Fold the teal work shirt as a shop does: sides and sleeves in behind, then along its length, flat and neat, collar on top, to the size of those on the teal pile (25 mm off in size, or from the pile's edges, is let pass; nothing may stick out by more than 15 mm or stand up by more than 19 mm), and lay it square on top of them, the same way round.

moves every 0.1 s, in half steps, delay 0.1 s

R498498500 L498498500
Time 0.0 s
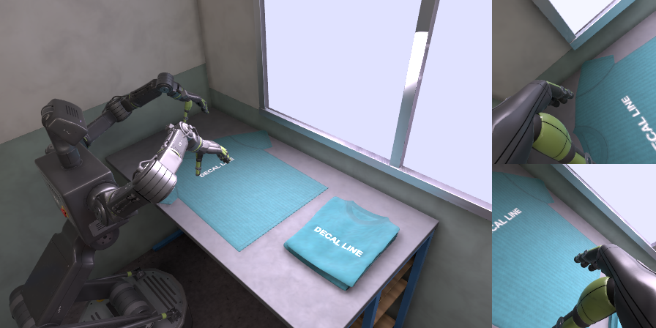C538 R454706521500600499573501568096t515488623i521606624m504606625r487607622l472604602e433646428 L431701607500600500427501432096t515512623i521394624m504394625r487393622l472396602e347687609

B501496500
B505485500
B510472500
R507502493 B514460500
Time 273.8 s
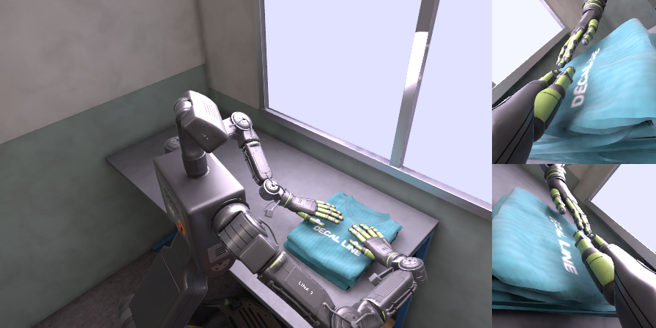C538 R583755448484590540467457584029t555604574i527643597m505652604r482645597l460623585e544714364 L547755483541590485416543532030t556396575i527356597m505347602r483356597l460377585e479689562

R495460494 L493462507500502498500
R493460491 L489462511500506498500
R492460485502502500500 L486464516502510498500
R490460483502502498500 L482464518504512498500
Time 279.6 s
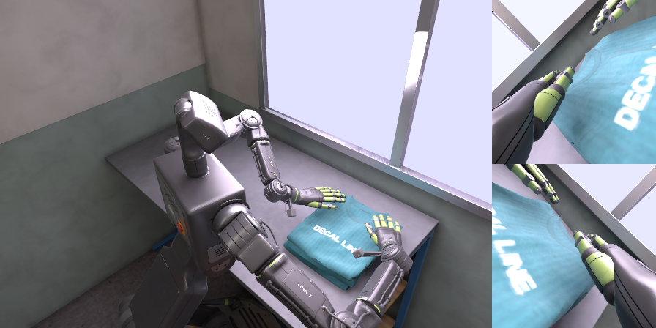C538 R595751454506593537516463591029t555604574i527643597m505651605r482645597l460623585e542710358 L553751495536593507409537482030t556396575i527356597m505346602r482355597l460377585e490683554

R503538506 L503534506e501522494
R498534502 L500532502e503520492
R498530500 L498530500e501520494
R498524500 L496526500e501518494
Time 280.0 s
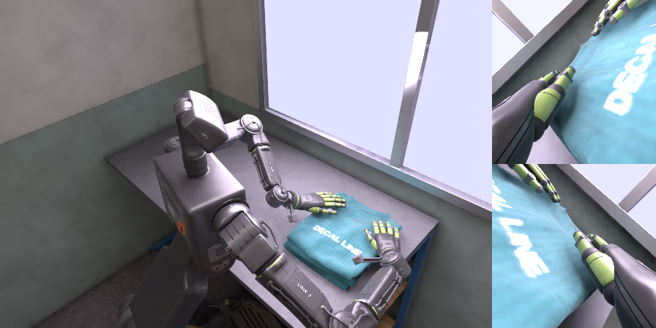C538 R596761455506593536516463591029t555604574i527643597m505651605r482645597l460623585e541715361 L554760496536593507409537482030t556396575i527356597m505346602r482355597l460377585e490688553

R496516500 L496518500
R498510500 L498512500
R498506500m500503496
Rm500503496
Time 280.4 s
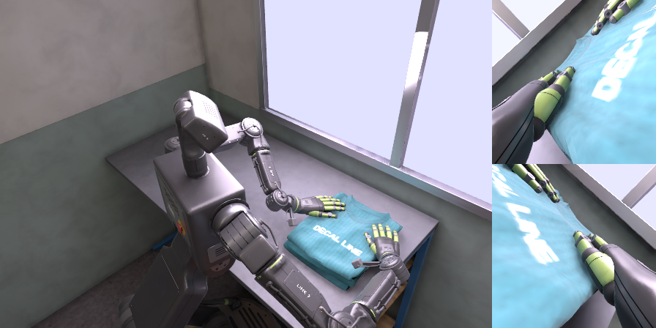C538 R596764455507593537516462591029t555604574i527643597m505652604r482645597l460623585e540717362 L554764496536593507409537482030t556396574i527356597m505346601r482355597l460377585e490691552

Rm499502496
Rm499502496 Lm499501501r500501501
Rm499503495 L498500502
R500500502m500503495 L498500504
R503498506m500503494r500500501 L501500506m500501501
R503498506m500504493 L503500506i500501500
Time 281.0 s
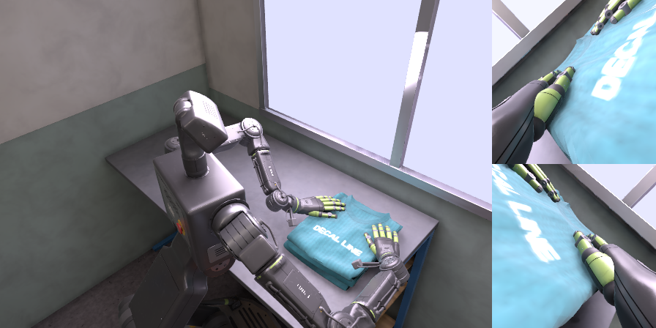C538 R596765455507593537516462591030t555604574i527643597m504654602r482645597l460623585e540718363 L554764496536593507409537482030t556396574i527356597m504346602r482355597l460377585e490691552

R503498506m500505491 L505498506
R503498506m500505490 L503498506
R503498506m500502497r500499501 L503500506
R503498506i499500500m500497503 L503500506
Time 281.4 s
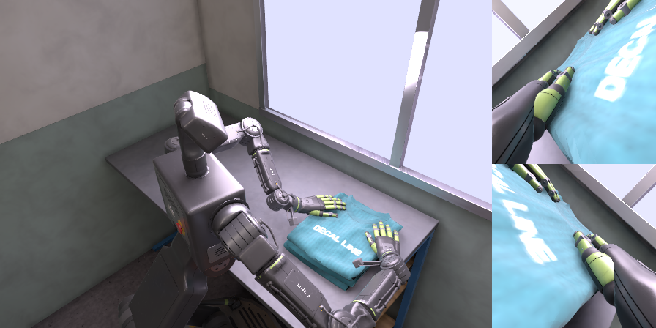C538 R597765457507593537516462591032t555604574i527643597m504658596r482645597l460623585e541718364 L555764497536593507409537482029t556396574i527357596m504347602r483355597l460377585e489691552

R502498504m500496506 L503498506
Rm500496506 Li500500501
R498498502
Lr499501501
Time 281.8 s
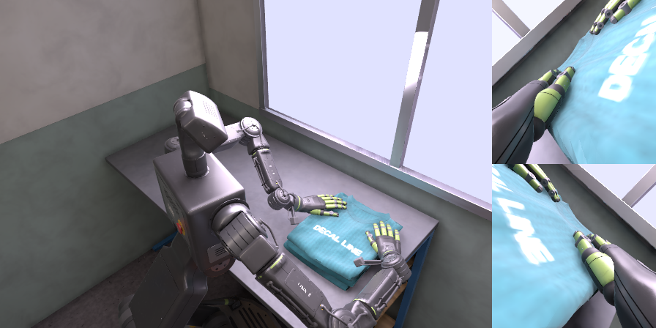C538 R598765457507593537516463591031t555604574i527644596m504655600r483645597l460623585e541718365 L556764498536593507409537482029t556396574i527356596m504347602r483355597l460377585e489691553

hold
Rm500499500 L498500500i500501501
Ri500500501m500500499
Rm500499500
hold
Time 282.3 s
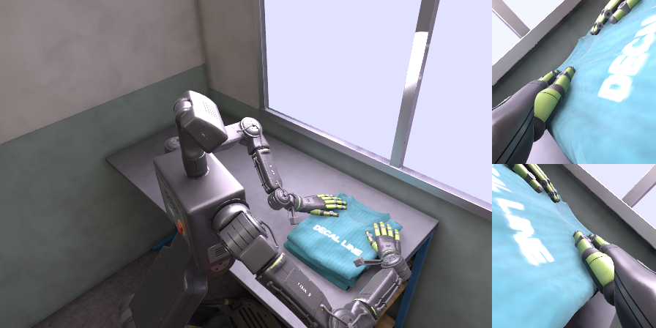C538 R598765457507593537516462591030t555604574i526644596m504654601r483645598l460623585e541718365 L556764498536593507409537482029t556396574i527357597m504347602r482356598l460377585e489691553

Ri501501499r499499500
R498500500
R500502500i501501498 L498502502
R500504502 L498506502
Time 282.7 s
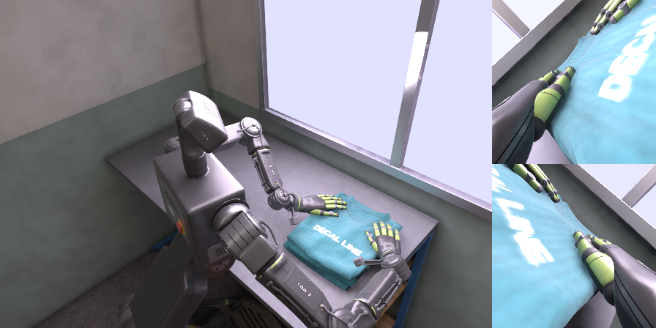C538 R598765457507593537516462591031t555604574i527645596m504653601r482645597l460623585e541718365 L556764498536593507409537482029t556396574i527357597m504347602r482356598l460377585e489691553

R500504502 L500506502m499500500r500500501
Ri500501498m500499502 L500504504
R500504502r500499502 Lt499500500
R502504504 L501504506m500500501r500499499
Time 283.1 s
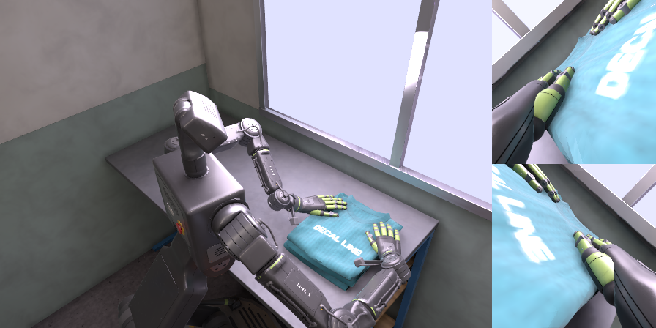C538 R598765458507592537516462591030t555604574i527644597m505654601r482645597l460623585e541719366 L556765498537593507409538482030t556396574i527356596m504346602r482354597l460377585e489691553

R503502506i500501497 L503504506i500501502
R503502506i499501497m499499502 L505502508r500499498
R505502506t501500500i499502496 L505502508
R505502506i499502495 L503502508i500501501e502494500
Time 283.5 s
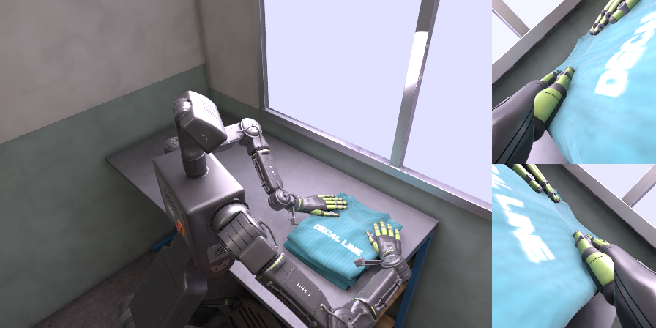C538 R599765458507592538516462591030t555604574i527644597m505654602r483645597l460623585e542719367 L557765499537593507409538482031t555396574i527355596m504346601r482354596l460377585e489691553

R505502508i500503494m499500499 L503502510r500499498e502492500
R505502508t499500500i500504492r499499501 L505502510i500500499m500501500r500499498e502494500
Ri500504491 Lm500501500r500499497
Ri500502496 Li499500499m500500499r499499497
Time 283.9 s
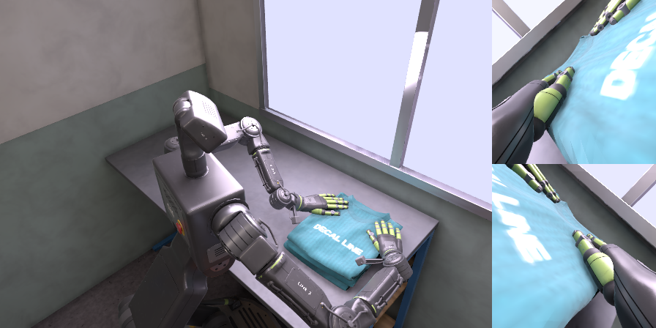C538 R600765459507592538516462591031t557604574i527645595m504654602r483645597l460623585e542720368 L558765500537592507409538483030t555396574i527357597m504346602r483356598l460377585e489690553

Rt499500500i500498503m499501498 Li499500498m500501499r499499497
Ri500496506 Li499500498m500501499r499498494
Ri500496506m499501497 Lm500501498r499496493
Rm499501497 Li499498495m500499496r499497492
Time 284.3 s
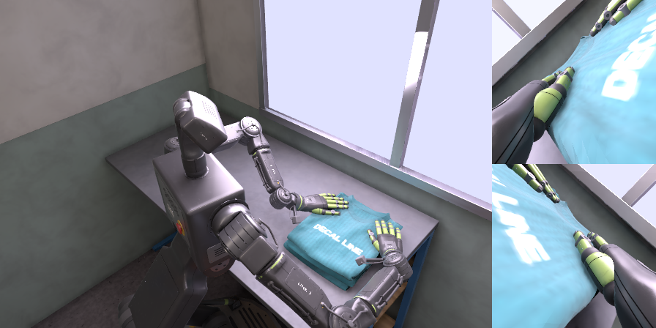C538 R600765460507592538516462591031t555604574i527646594m504653602r482645598l460623585e542720368 L558765500538592507409538483029t555396574i527356597m505347603r483355598l460377585e489690553

Rm499501496 Li499500498m499499497r499500501
Ri500499501m499502495 Lr500504506
Rm499502495 Li499500500m499499499r500504506
Ri500498501m500500499 Li500499500m499501502r500501502
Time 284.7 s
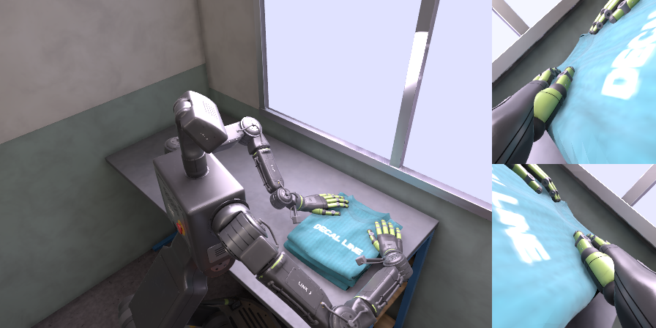C538 R600765460507592538516462591031t555604574i527644596m504654600r482645597l460623585e542720368 L558765500536593507409537482031t556396574i527356593m505346598r482354595l460377585e489690553

Rm501498504 Li500500501m499500501r500500501
Rt498501500i500498502 Lt499500500i500502503m500500502
Rm501498504 Lt498499500i500504505m500502503
Rt497501500i499498503m500499502 Lt497499500i500504506m500503504r500502502
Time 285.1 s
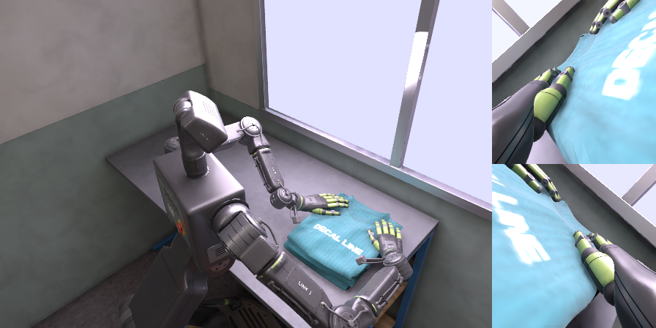C538 R600765460507592538516462591030t555604574i527644595m504654600r482645597l460623585e543720368 L558765500536593507409537482031t555396574i526355594m504345599r482354596l460377585e489690553

Rt497501500 Lt497499500i500504506m500503504
Lt497499500i500503504
Rt499500500r500499502
R500500500m501499501 L498500502m500502503
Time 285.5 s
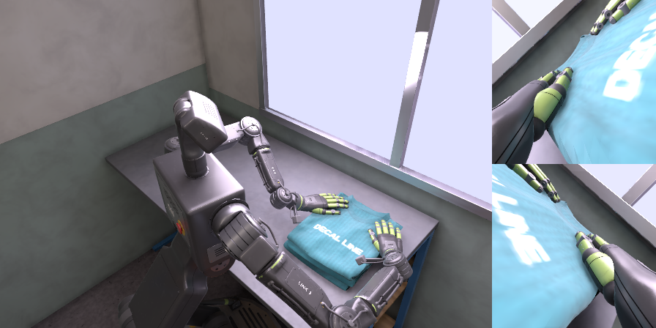C538 R600765460507592538516462591029t552605574i527644596m504654601r482645597l460623585e543720368 L559765500537593507409538482028t553395574i527357597m504347602r482355598l460377585e489690553

R500492500 L498494502
R498484500t499500501m501498501 L498486500
R498474500t501500501m500499501r500499501 L498476500t503501501i500501502
R498466500t503500500r500500499 L496466500t504501500i500500501m501500500r500499500
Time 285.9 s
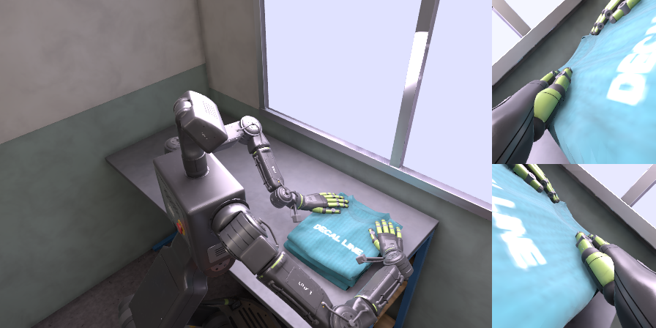C538 R600764460507593537516462591028t551605574i527643598m505653602r482644599l460623585e543719368 L559763501537593507409537482026t552395574i527358599m504348604r482356598l460377585e489689553

R498458500t504499500i500501499m500501499 L496458500t503501500i500499498m500499498e501468506
R498456500t502499500 L498458500
R498460502498502500500t502499500r500501499 L500462500498500500500i500500499m500499498r500500499
R498464504498502502500 L500464500498498500500i500501500m500499499r500501500
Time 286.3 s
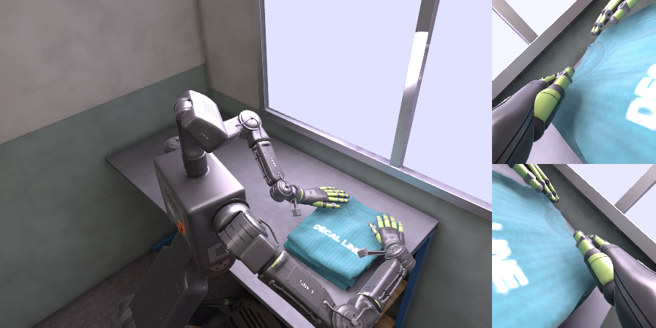C538 R600756460507593537516463591029t555604575i526643597m505653602r482644598l460623585e544715366 L559756501536593507409537482027t555396574i527359600m504348603r482355598l460377585e489684555

R499464506498502502500t501500500 L502464502498496502500i500497496
R501466508496504502500e516478500 L504466502496496504500e502472500
R501466510494506505500t499500500 L506466503495494507500r500499500e502472500
R501464510492508505500t501500500 L508466503493492507500e504474498
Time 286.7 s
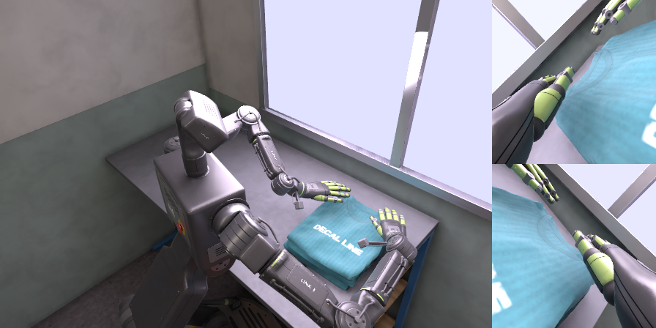C538 R601749461506594534519465592030t557604575i526643597m505653602r482645597l460623585e547711365 L559748501534594506409535479027t555396574i526360602m504347602r482356598l460377585e488678556

R501466514491508507500t499500500e509490505 L511468507493492507500e502472498
R502470518491510509500e520490520 L511470507491490509500
R506466519489512509500 L515466509489488509500
R506470519487514511500 L515470509489486511500
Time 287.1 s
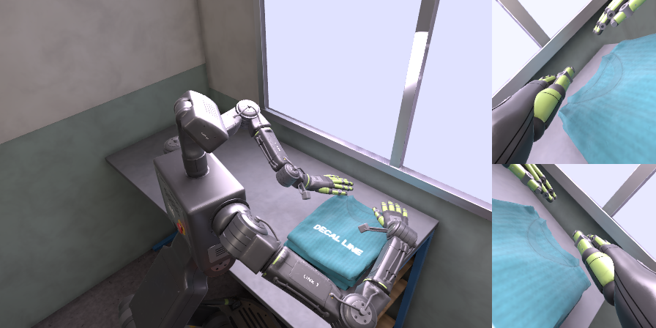C538 R602742463503596528527472592030t555604575i526643597m505653602r482645597l460623585e550707368 L562742502528596503408527471028t555396574i526360601m504347602r482355598l460377585e489673555

R506472521487514511500 L517472510487486511500
R506472523487516513500 L519474510485484512500
R507474525487518515500 L519474512485482512500
R507476525488518517500 L519476512483482512500
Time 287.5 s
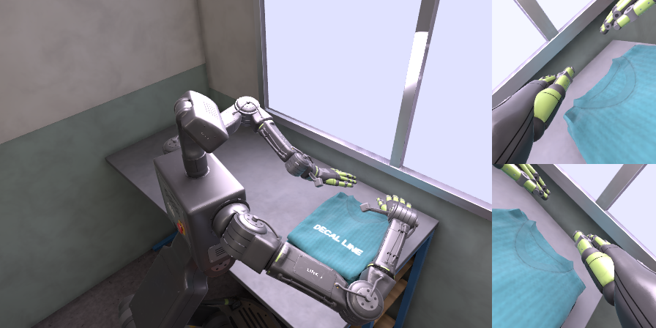C538 R603737467496598518539485591030t555604575i526643597m505653602r482645597l460623585e556704375 L566736504519598496410515459028t555396574i526360601m504347602r482355598l460377585e489669555

R507478527486520518500 L522478514479480512500e507490491
R509480529486522520500 L524480514479478512500
R511482531488524521500 L525482513477476512500
R511484529488524521500 L524486514477476510500
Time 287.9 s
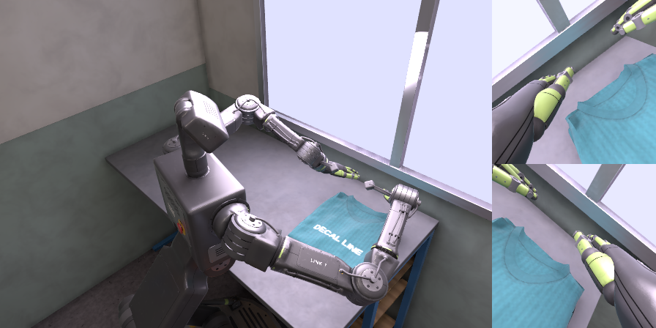C538 R605732473484598509554501584030t555604575i526643597m505653602r482645597l460623585e561700386 L571732507510598484417500445028t555396574i526360601m504347602r482355598l460377585e491667553

R509488525490522519500 L522488514479478508500
R504492522492518517500 L517492512482480506500
R504494516493514513500 L511494509486486503500
R501494510497510506500 L505496506492490503500
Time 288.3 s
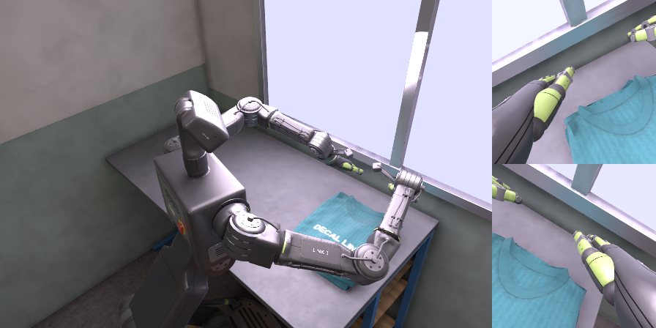C538 R607730478470595506566517573030t555604575i526643597m505653602r482645597l460623585e564697397 L576730509506595470428484432028t555396574i526360601m504347602r482355598l460377585e492669551

R498496504
R498498502500500500500 L498496500
R498498500
R496496500500500500500
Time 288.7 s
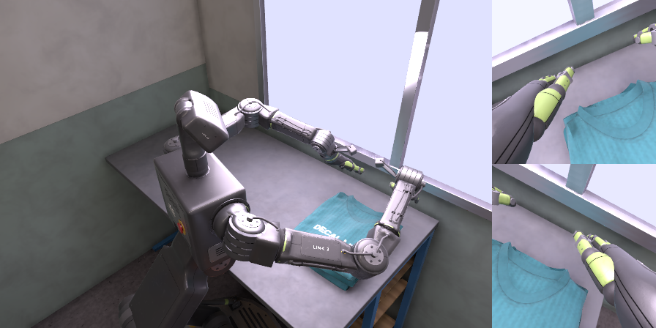C538 R608730480467594506569520570030t555604575i526643597m505653602r482645597l460623585e564696400 L577730509506594467431480430028t555396574i526360601m504347602r482355598l460377585e493669551

hold
R498498500 L498498500
R498498500 Lt502501501i500498497
Lt516514509i497504504m499515513r500502502l500501501
Lt522542526i493517514m499559524r502539522l501512510
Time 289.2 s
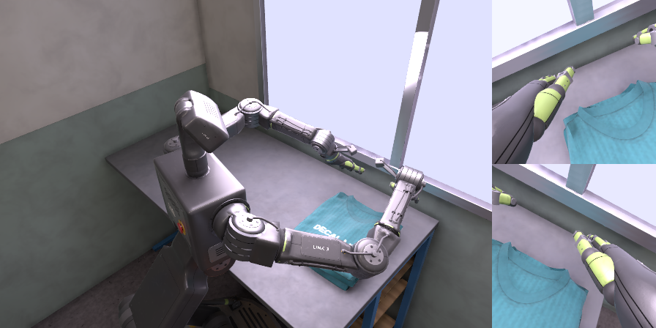C538 R608730480467594506569520570030t555604575i526643597m505653602r482645597l460623585e564696400 L578730509506594467431480430028t556396574i526360601m504347602r482355598l460377585e493669551

Lt506570542i491528519m500597498r505586511l509554518
Lt466587541i493527515m502587463r507595468l517579492
Lt445576524i496516507m504546450r506560447l515565464
Lt455546507r503518459l515527459
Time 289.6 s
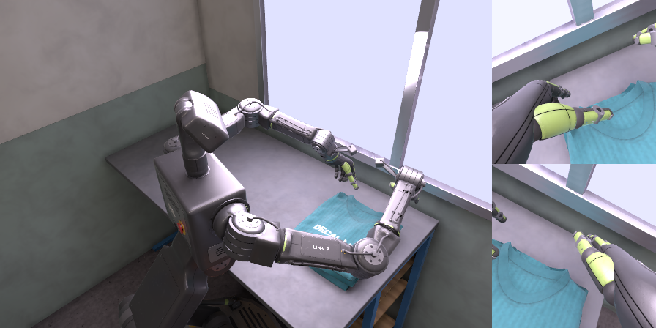C538 R608730480467594506569520570030t555604575i526643597m505653602r482645597l460623585e564696400 L578730509506594467431480430041t555478623i516393623m505452594r489454592l468451592e493669551

Lt477523497m500501490l505502480
Lt488508498m500501497r500500496l501500494
Ll500500498
Rt502499500m500500501 Ll500500498
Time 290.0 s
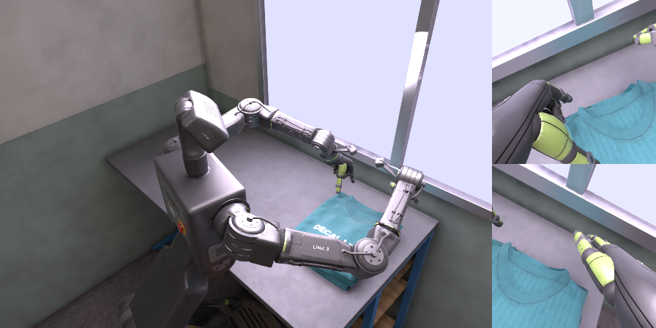C538 R608730480467594506569520570030t555604575i526643597m505653602r482645597l460623585e564696400 L578730509506594467431480430069t518512623i515399625m506456575r490460566l479461561e493669551

Rt516486508i497493508m499484514r500495505l500499501
Rt523459526i493480518m499437524r502462522l501488510
Rt506430541i491474520m500401496r505415511l509445518 Lt500501500
Rt465412542i492474516m502414459r507406469l517421491
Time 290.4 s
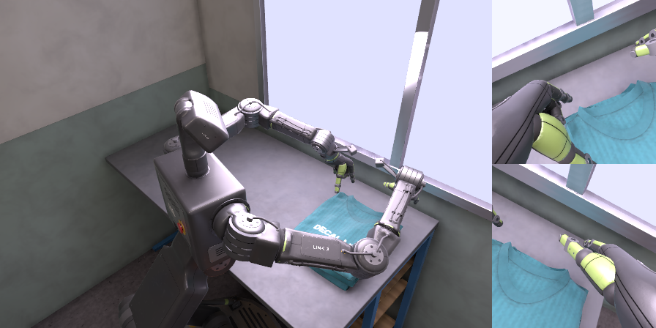C538 R608730480467594506569520570026t576579590i521630610m503609625r483620615l461614593e564696400 L578730510506594467431480430069t515512623i515399625m506457574r490460566l478461560e493669551

Rt445424524i496480510m504456454r506440447l516436463
Rt455455507i498489505l514474462
Rt476478497m500498493l505498481
Rt493491498m500500495r500500496l501500493
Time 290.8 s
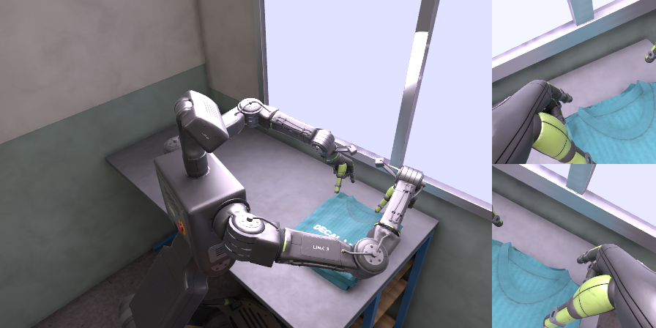C538 R608730480467594506569520570066t524494625i515607623m506543579r490540568l478539565e564696400 L578730509506594467431480430070t515513623i515399625m506457574r490460566l478461560e493669551

Rt493496498
hold
hold
hold
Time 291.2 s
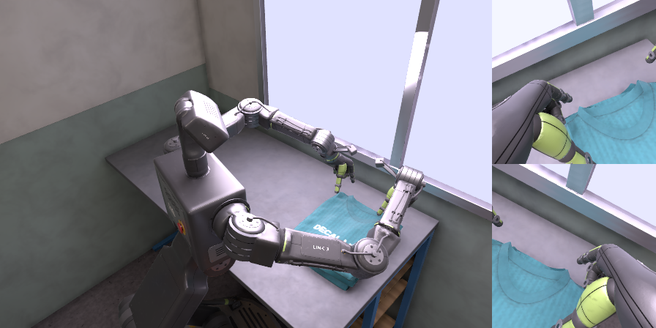C538 R608730480467594506569520570072t516488623i515606623m506543574r490540566l479539560e564696400 L578730510506594467431480430070t515513623i515399625m506457574r490460566l478461560e493669551

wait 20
R498498502500498500500t500502501i500497501 L498500502500502500500t500498501i500497499
R500500504500496498500t500505502i500495502 L500500504500504500500t500496501i500499500
R501502508500494496500 L505502506502506500500t500492502i500506501
R501504512498492496500t500508501i500493501 L507504505502508502500t500498500i500504500
